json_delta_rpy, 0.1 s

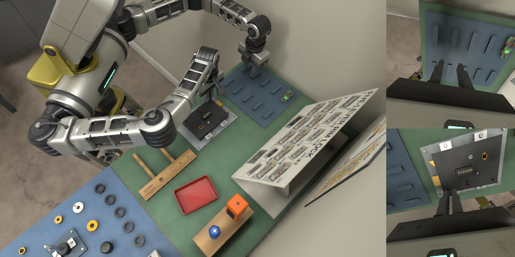R 379 151 75, 0 -1 -100, -50 -87 1, 8. L 500 316 81, -1 1 -100, 83 -55 -2, 32. Base. Camera 551 -396 896, -20 43 -88, 95 31 -6

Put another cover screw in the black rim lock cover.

{"right": {"position": {"x": -0.1, "y": 0.3, "z": -6.8}, "grip": 0.06}}
